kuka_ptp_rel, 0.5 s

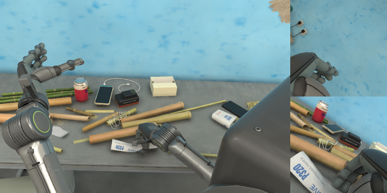R joints 6 -5 93 -30 -55 43, 629 -266 821, 24 -1 -97, 82 -54 20, 34, tips 18 32 147, 25 83 149, 4 83 149, -15 84 145, -33 86 130. L joints 26 -5 109 43 -46 63, 702 4 1292, 24 -96 15, -97 -24 0, 114, tips 18 13 147, 25 -124 148, 5 -124 149, -15 -125 145, -33 -123 122. Torso joints 893. Camera 75 338 1641, 55 -61 -57, -71 -70 5

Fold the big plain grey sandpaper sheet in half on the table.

R: PTP_REL {A1 0.20, A2 0.12, A3 0.63, A4 0.81, A5 -1.36, A6 -0.81}
R: GRIP(50.6)
R: SET_thumb({thumb_x -0.2, thumb_y -7.6, thumb_z 1.4})
R: SET_middle({middle_x 0.3, middle_y 1.4, middle_z 0.1})
R: SET_ring({ring_x 0.0, ring_y 0.9, ring_z 0.0})
R: SET_little({little_x 0.0, little_y 1.0, little_z 0.0})
L: PTP_REL {A1 -0.04, A2 -0.01, A3 0.12, A4 -0.02, A5 -0.05, A6 0.03}
